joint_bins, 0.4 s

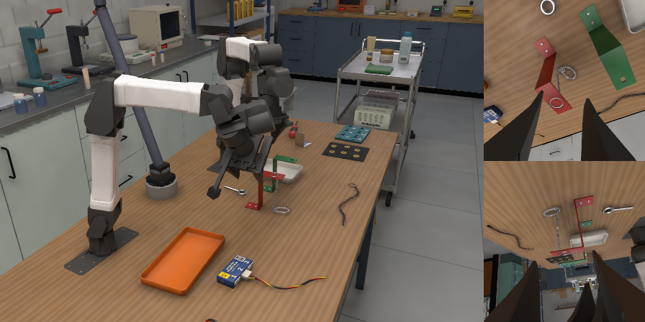R joints 28 9 87 64 52 -60, 353 -61 176, -5 67 -74, -100 -8 -1, 60. L joints 36 8 77 85 90 -1, 298 126 195, 13 -9 -99, 61 79 1, 45. Camera 826 -875 677, -47 77 -43, 86 51 -1

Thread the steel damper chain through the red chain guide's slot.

done
